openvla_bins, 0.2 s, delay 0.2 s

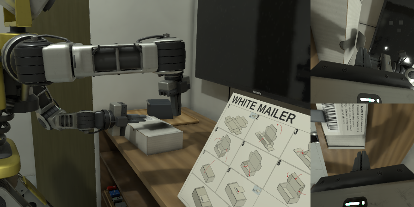R 76 30 1095, 10 95 29, 72 -27 64, 2. L -47 53 1133, 88 -1 48, 8 -98 -19, 0. Base. Camera 414, 1 -97 -22

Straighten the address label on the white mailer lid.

120 130 141 122 76 114 39 127 133 129 128 128 128 0 128 128 128
